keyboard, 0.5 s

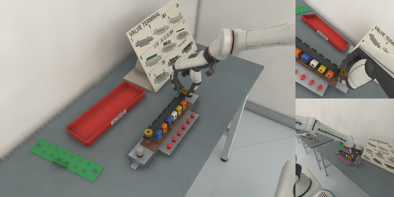R 142 766 847, 1 100 0, -85 0 53, 19, tips 22 47 176, 34 86 178, 8 87 177, -14 60 80, -31 59 72. Base. Camera 1695, -1 69 72, 100 1 0

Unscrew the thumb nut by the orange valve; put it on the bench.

> d1 f1 w1 q25 x15
